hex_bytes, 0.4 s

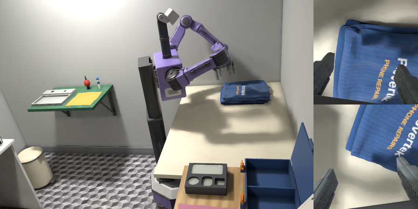R 347 840 1946, 11 99 0, 92 -10 37, 94. L 410 903 2124, 13 99 -3, 96 -13 -23, 94. Base. Camera 1068, -8 45 89, 99 17 0

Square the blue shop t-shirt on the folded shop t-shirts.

84A7E168D8238454A7011800800800800800800000800800800
